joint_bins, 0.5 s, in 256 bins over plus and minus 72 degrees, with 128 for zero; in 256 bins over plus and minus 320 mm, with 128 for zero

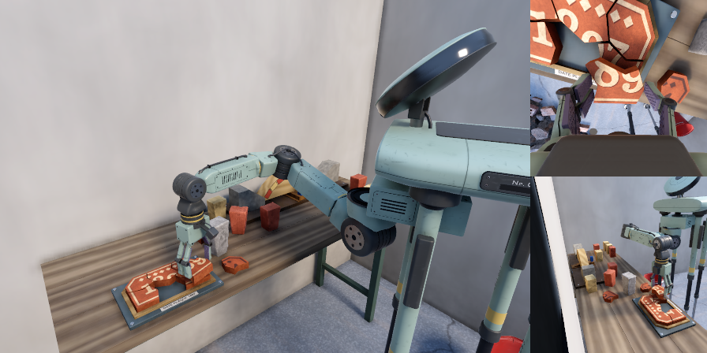R joints 30 107 -87 104 108 -90 80, 671 191 84, -1 -1 -100, -11 -99 1, 82. Torso joints 597. Base. Camera 147 793 657, 42 -84 -36, -89 -45 1

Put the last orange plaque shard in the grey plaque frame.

107 127 120 104 126 129 148 153 128 128 128 128
